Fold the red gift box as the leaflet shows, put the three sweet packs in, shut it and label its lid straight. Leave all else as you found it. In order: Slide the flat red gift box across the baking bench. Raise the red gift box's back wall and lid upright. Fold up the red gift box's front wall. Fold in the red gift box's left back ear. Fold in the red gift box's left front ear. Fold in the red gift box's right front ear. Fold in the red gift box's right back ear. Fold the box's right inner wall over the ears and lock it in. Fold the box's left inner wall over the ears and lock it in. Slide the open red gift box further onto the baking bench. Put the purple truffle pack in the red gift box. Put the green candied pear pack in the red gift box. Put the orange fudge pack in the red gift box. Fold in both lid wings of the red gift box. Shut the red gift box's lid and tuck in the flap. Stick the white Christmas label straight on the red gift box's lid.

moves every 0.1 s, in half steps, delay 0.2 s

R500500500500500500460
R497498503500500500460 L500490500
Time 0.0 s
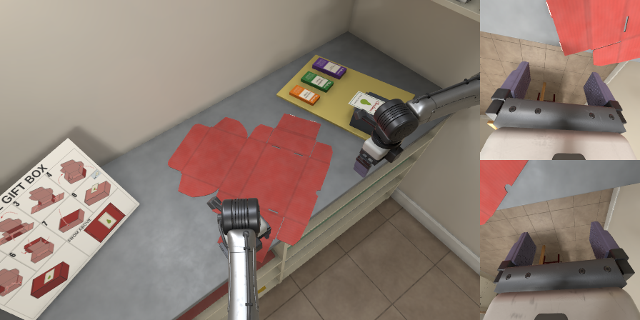C556 R579683365500600500582500557094e658622381 L489685310500600500582500557094e496635228

R491492510501500502460 L500472500
R486488514 L498460501
R486488514503502501460 L498456501
R488490513503502501460 L500458500
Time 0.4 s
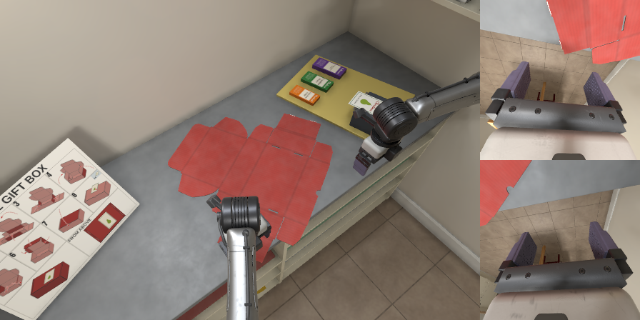C556 R578682366499600500582501557087e658622381 L489681310500600500582500557094e496635228

R486490514501502502460 L502458499
R486490514501500502460 L500458500
R486488514501500504460 L498458501
R487488516503502503460 L500458500
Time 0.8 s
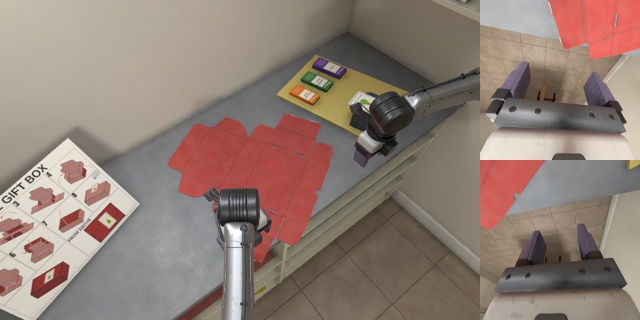C556 R575680369498600501583501556051e656621381 L489672310500600500582500557094e493632228

R487488516503502501462 L502458499
R477482524503502503500 L500458500
R463470538504500505500 L498458501e484480504
R450458555505500509500 L500458500e477468502
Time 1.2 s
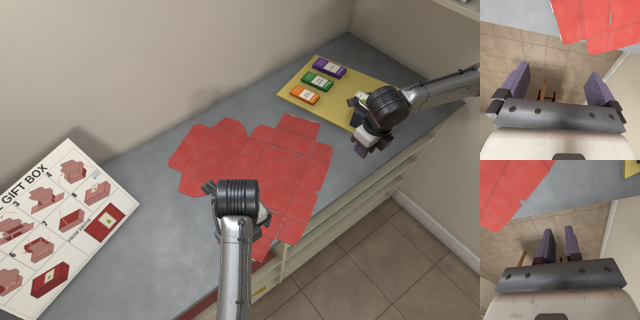C556 R572677373496600503583501555010e654619382 L489662310500600500582500557094e491629229

R441452565505500509500 L500458500e473460502
R437450571506498511500 L500458500e471458502
R434450574508494510500 L498458501e473458502
R434452574509492512500 L500458500e475458501
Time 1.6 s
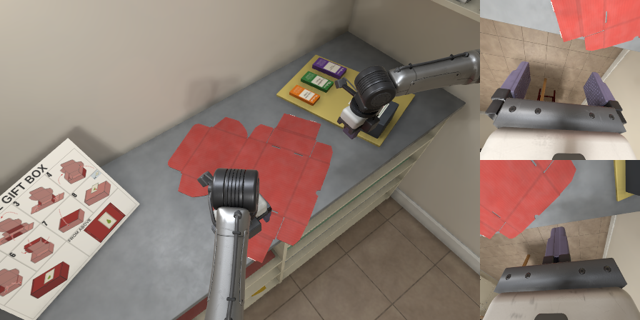C556 R562669384491599506583504556000e649615384 L489655310500600500582500557094e487624229

R432450575509488512500 L500458500e480464503
R436448573511486511500 L500458500e482468504
R436442573511482511500 L500458500e482466503
R437442571511478511500 L500462500e482464503
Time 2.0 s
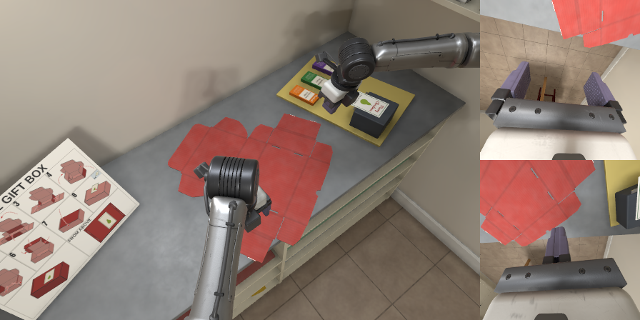C556 R548659400483598511579507562000e639608385 L489646310500600500582500557094e482615230

R439442570512474510500 L500468500e485470501
R443448564514470510500 L500478500e490478502
R446454561514466510500 L500486500e493480503
R452466554516466509500 L500490500e494484502
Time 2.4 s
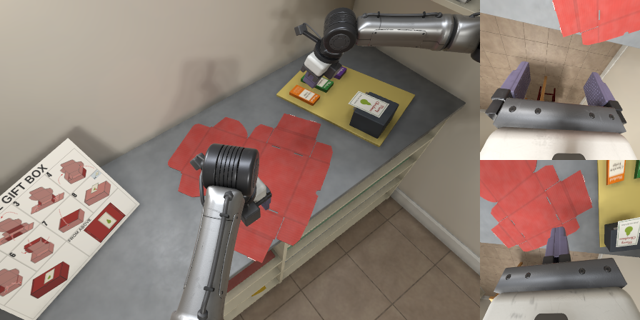C556 R534645416473595515565506576000e625598384 L489638310500600500582500557094e478608230

R456474549518466508500 L500488500
R470486533513474506500 L500492500
R487496516
R500500504503496501500
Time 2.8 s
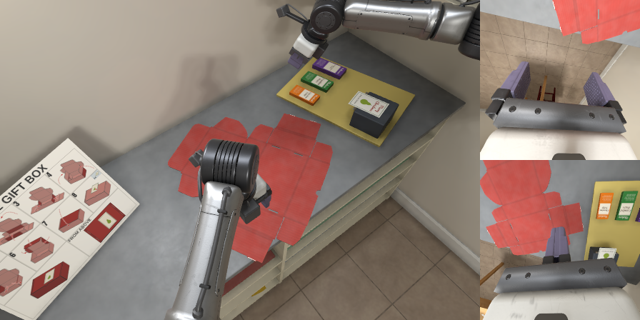C556 R526640425465592518547501588000e617594382 L489636310500600500582500557094e477606230

hold
hold
hold
B505500500
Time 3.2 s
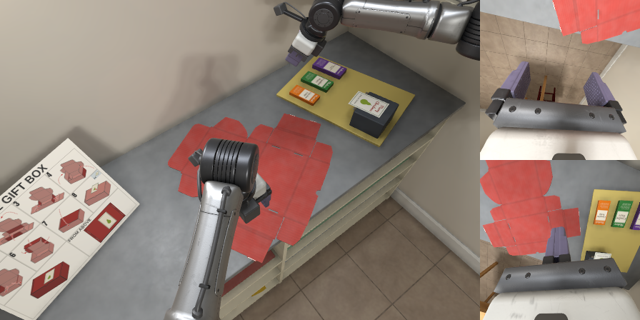C556 R526640426463591518544500590000e615593381 L489636310500600500582500557094e477605230

B518500500
B533500500
B542499500
B541499500
B528500500
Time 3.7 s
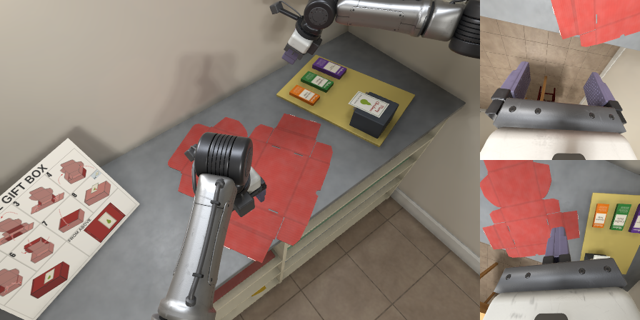C556 R522640431463591518544500590000e612594386 L486636315500600500582500557094e473605236

hold
hold
R503504497
hold
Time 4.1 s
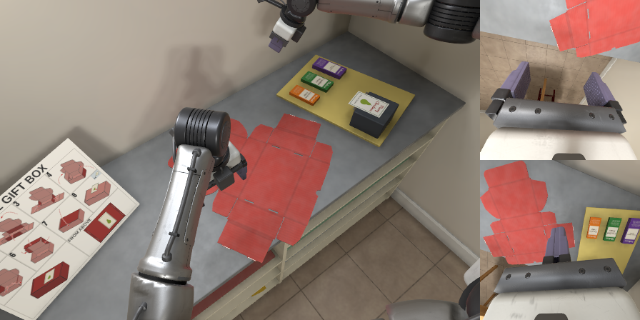C556 R514639442463591518544500590000e605593396 L478636326500600500582500557094e467605246

hold
hold
hold
R500504500 L500504500
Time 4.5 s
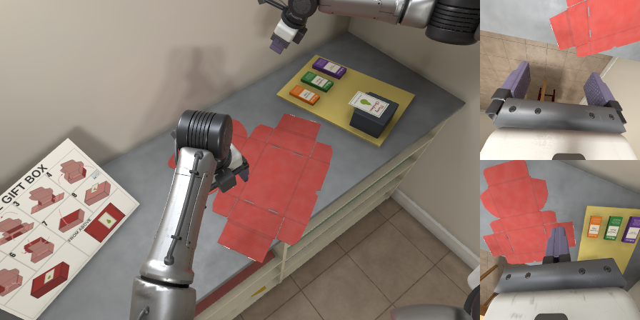C556 R515640441463591518544500590000e605593396 L479636325500600500582500557094e467605245

R500512500e500512500 L500512500e500512500
R500522500e500522500 L500522500e500522500
R500532500e500532500 L500530500e500532500
R500538500e500538500 L500538500e500538500
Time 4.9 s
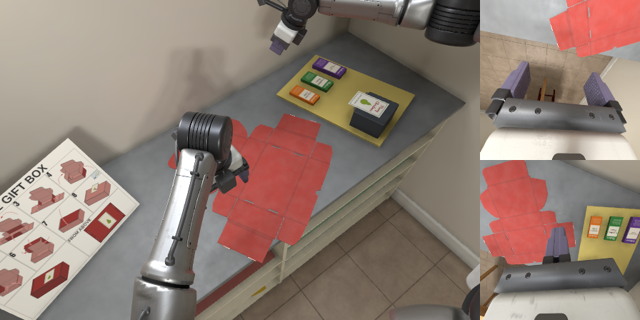C556 R515641441463591518544500590000e605594396 L479638325500600500582500557094e467606245

R500548500e500546500 L500548500e502546499
R500554500e499550498 L502554499e502548499
R500552500e499548498 L500552500e502546499
R500546500e500544500 L500546500e500544500
